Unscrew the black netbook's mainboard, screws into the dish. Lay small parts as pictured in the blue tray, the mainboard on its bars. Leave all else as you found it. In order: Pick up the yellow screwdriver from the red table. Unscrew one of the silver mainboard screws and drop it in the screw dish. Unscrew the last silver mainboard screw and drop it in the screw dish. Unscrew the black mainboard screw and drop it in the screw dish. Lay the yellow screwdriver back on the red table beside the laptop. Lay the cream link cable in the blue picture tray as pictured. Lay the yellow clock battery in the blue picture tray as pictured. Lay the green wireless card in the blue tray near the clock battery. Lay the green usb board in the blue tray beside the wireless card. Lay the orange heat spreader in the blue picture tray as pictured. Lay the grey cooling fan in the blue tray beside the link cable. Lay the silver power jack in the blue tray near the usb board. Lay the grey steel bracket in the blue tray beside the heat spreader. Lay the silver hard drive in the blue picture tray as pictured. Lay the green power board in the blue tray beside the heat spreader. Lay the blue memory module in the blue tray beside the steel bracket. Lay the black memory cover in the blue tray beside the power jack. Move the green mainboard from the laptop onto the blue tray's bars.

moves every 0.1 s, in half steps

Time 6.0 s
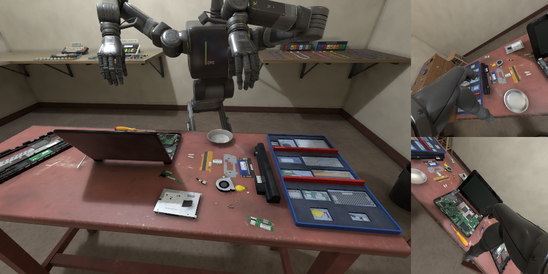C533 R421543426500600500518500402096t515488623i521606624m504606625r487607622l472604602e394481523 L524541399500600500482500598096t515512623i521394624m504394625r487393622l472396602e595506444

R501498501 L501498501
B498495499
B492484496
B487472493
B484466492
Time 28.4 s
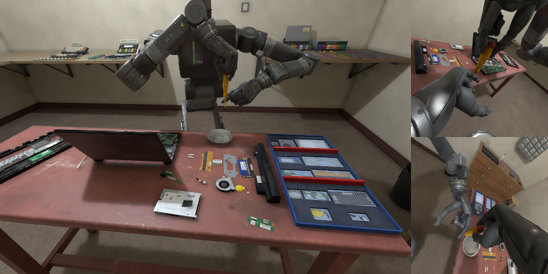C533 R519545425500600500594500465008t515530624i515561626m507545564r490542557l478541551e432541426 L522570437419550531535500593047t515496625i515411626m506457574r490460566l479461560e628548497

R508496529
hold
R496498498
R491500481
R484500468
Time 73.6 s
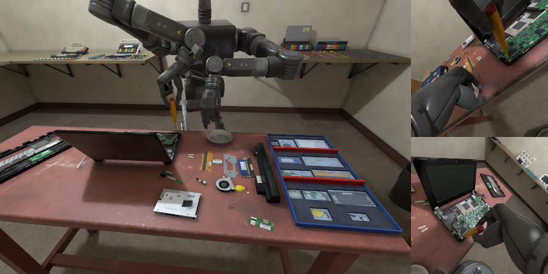C533 R468563408502599489404499472008t515529625i515560626m507545563r490543556l478541551e421488435 L499589415500600500518500598009t515470625i515436626m506457575r490460566l479461560e583540447

hold
hold
hold
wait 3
R500498500
hold
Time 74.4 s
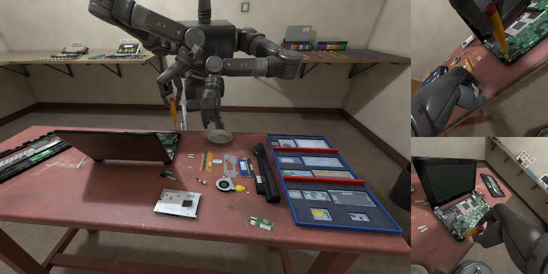C533 R468563408502599489404499472008t515529625i515560626m507545563r490543556l478541551e421488435 L499589415500600500518500598009t515470625i515436626m506457575r490460566l479461560e583540447

R500504500
R501508501
R501508501
hold
hold
hold
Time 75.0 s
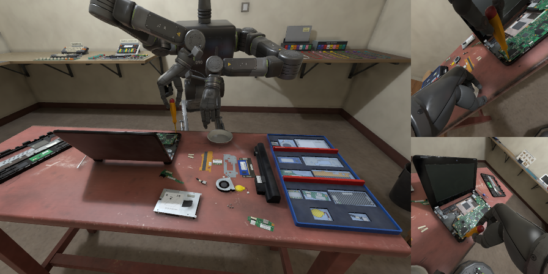C533 R468564408502599489404499472008t515529625i515560626m507545563r490543556l478541551e421488434 L499589415500600500518500598009t515470625i515436626m506457575r490460566l479461560e583540447

hold
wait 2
R500496503
R500492503
hold
R503496503
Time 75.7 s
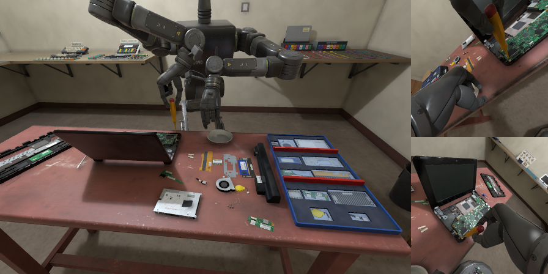C533 R468563408502599489404499472008t515529625i515560626m507545563r490543556l478541551e421488435 L499589415500600500518500598009t515470625i515436626m506457575r490460566l479461560e583540447

R503500503
R501504504
R500504503
hold
hold
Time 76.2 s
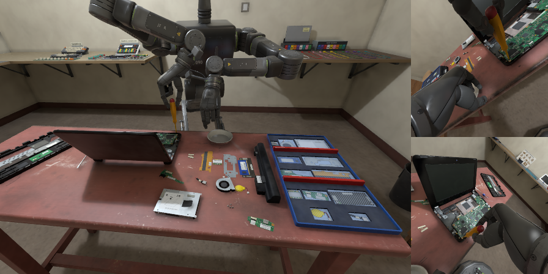C533 R468564408502599489404499472008t515529625i515560626m507545563r490543556l478541551e421489434 L499589415500600500518500598009t515470625i515436626m506457575r490460566l479461560e583540447

hold
hold
hold
hold
hold
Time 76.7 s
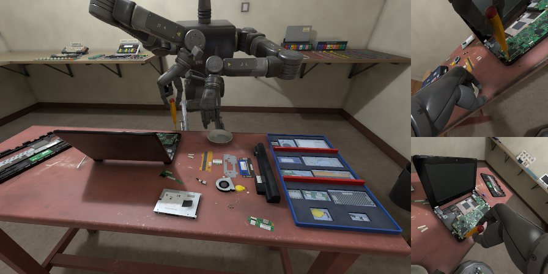C533 R468564408502599489404499472008t515529625i515560626m507545563r490543556l478541551e421489434 L499589415500600500518500598009t515470625i515436626m506457575r490460566l479461560e583540447

hold
hold
hold
hold
hold
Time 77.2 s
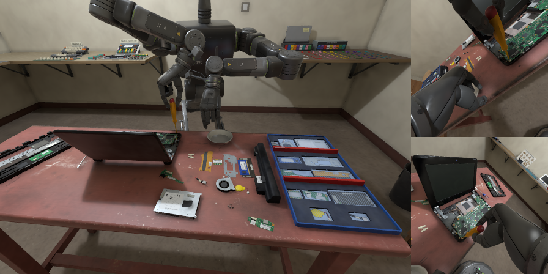C533 R468564408502599489404499472008t515529625i515560626m507545563r490543556l478541551e421489434 L499589415500600500518500598009t515470625i515436626m506457575r490460566l479461560e583540447

hold
hold
hold
hold
hold
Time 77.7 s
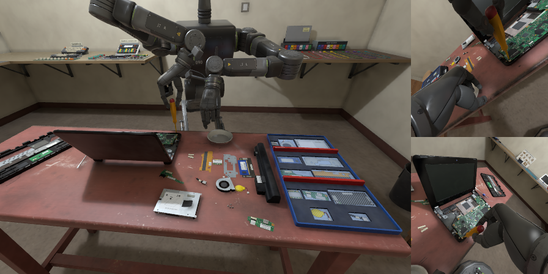C533 R468564408502599489404499472008t515529625i515560626m507545563r490543556l478541551e421489434 L499589415500600500518500598009t515470625i515436626m506457575r490460566l479461560e583540447

R501496501
R501494501
R501494501
hold
R500500503
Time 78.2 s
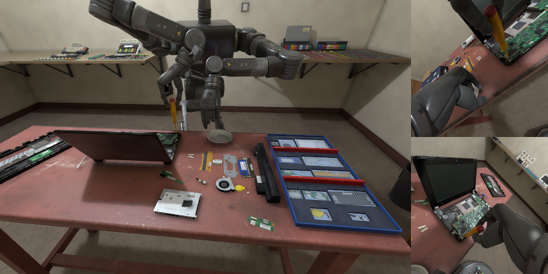C533 R468563408502599489404499472008t515529625i515560626m507545563r490543556l478541551e421488434 L499589415500600500518500598009t515470625i515436626m506457575r490460566l479461560e583540447

R500504503
hold
hold
hold
hold
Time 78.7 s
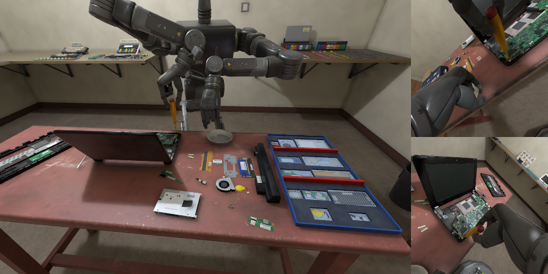C533 R468564408502599489404499472008t515529625i515560626m507545563r490543556l478541551e421489434 L499589415500600500518500598009t515470625i515436626m506457575r490460566l479461560e583540447

hold
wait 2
R501496501
R501494501
R500494500
hold
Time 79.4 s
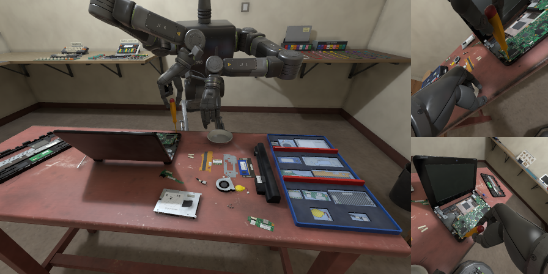C533 R468564408502599490404499472008t515529625i515560626m507545563r490543556l478541551e421488434 L499589415500600500518500598009t515470625i515436626m506457575r490460566l479461560e583540447

R499500501
R500504503
hold
hold
R501500501
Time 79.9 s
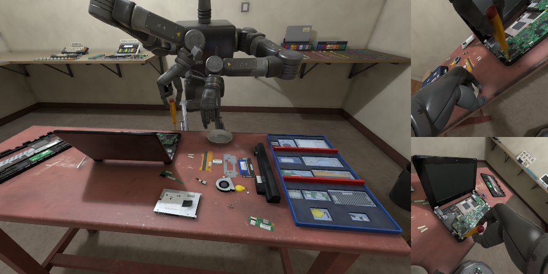C533 R468564408502599489404499472008t515529625i515560626m507545563r490543556l478541551e421489434 L499589415500600500518500598009t515470625i515436626m506457575r490460566l479461560e583540447

hold
hold
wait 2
R501496501
R501494501
R503494503
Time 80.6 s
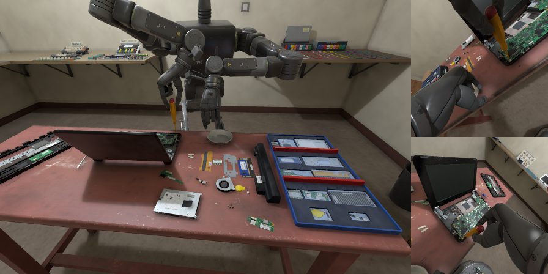C533 R468564408502599490404499472008t515529625i515560626m507545563r490543556l478541551e421489434 L499589415500600500518500598009t515470625i515436626m506457575r490460566l479461560e583540447

hold
R501500504
R501504504
hold
hold
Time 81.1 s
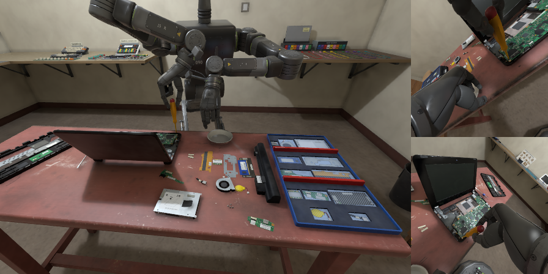C533 R468564408502599489404499472008t515529625i515560626m507545563r490543556l478541551e421489434 L499589415500600500518500598009t515470625i515436626m506457575r490460566l479461560e583540447

hold
hold
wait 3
R499500499500456500500
R497502497500412500500e437498526
R496502498500386500500
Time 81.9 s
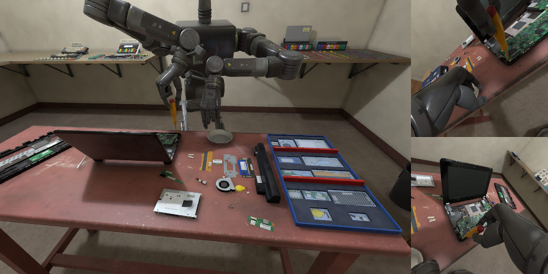C533 R468564407506599491421499438008t515529625i515560626m507545563r490543556l478541551e415489437 L499589415500600500518500598009t515470625i515436626m506457575r490460566l479461560e583540447

R497500500500384500500e396514550
R500498497500384500500
R503500497500384500500e389540566
R503500497499390499500
R503498500499396499500e419542562
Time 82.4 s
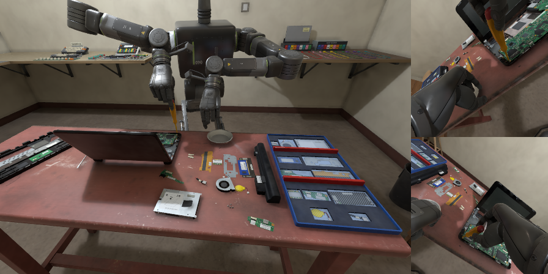C533 R468564407511599500508500400008t515529625i515560626m507545563r490543556l478541551e389496451 L499589415500600500518500598009t515470625i515436626m506457575r490460566l479461560e583540447

R503500500499406499500
R504500499500416500500
R504500499500424500500
R504498499499426499500
R504496499500426497500e492540494
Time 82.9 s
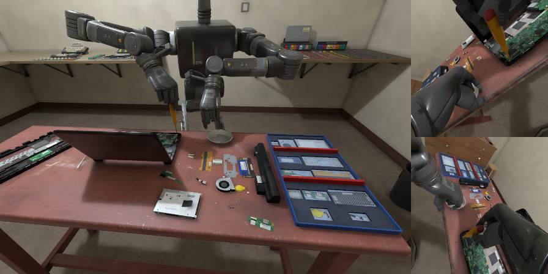C533 R469564407508599507571500430008t515529625i515560626m507545563r490543556l478541551e381502458 L499589415500600500518500598009t515470625i515436626m506457575r490460566l479461560e583540447

R506494500499426499500e496554481
R504498502499420499500e508558471 Le499502499
R506498503499410499500
R506496503500402500500
R507498504500394500500
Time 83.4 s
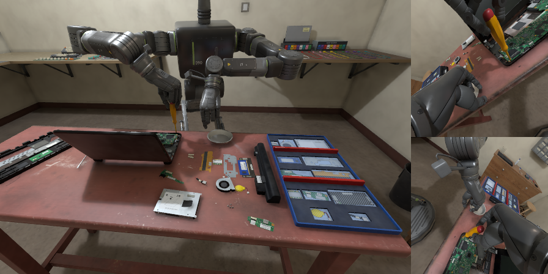C533 R469564407500599511600500499008t515529625i515560626m507545563r490543556l478541551e384513450 L499589415500600500518500598009t515470625i515436626m506457575r490460566l479461560e583540447

R507498504500388500500
R505498506499386499500e581508432
R504498507499386499500e588500436
R503496509500384500500e594496442
R503498509500384503500e594498451
